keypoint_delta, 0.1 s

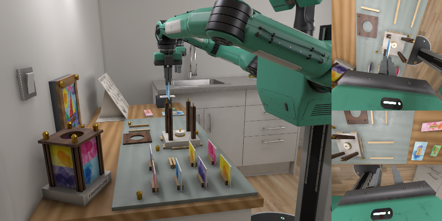R 61 114 1301, 1 100 -1, -30 1 95, 31. L 6 135 1011, -1 100 9, 99 0 13, 2. Base. Camera 1225, -1 25 97, 100 3 0

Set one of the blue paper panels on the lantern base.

R500500500 L499510499496500499505500500 B500500500
